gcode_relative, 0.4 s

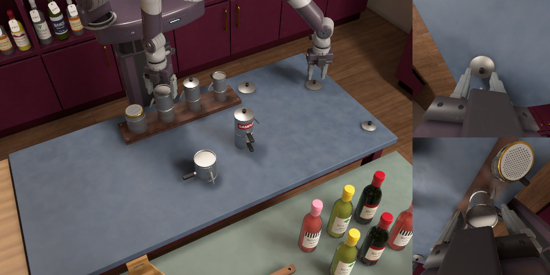R 294 -61 970, 1 0 -100, -71 -71 -1, 88. L 401 574 878, 0 0 -100, -42 -91 0, 44. Base. Camera 1462 -378 1972, -64 26 -73, 43 90 -5

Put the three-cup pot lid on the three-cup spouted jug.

T1 G91 G1 X0.0 Y0.0 Z0.0 A0.0 B0.0 C0.0 S87.4
T2 G91 G1 X-0.8 Y-2.4 Z-25.1
